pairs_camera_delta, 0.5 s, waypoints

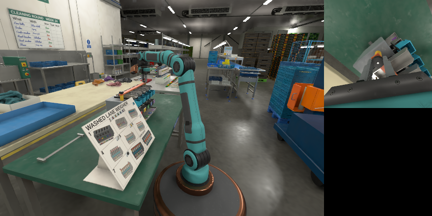R -167 -258 1470, -1 94 35, 75 24 -62, 29. Base. Camera 531, 2 -94 -34

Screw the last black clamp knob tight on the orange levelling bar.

position x=+1 y=+1 z=-1 rotation rx=-0.8 ry=+36.5 rz=+13.3 grip=-13 | base forward=+0 left=+0 turn_left=+0.0
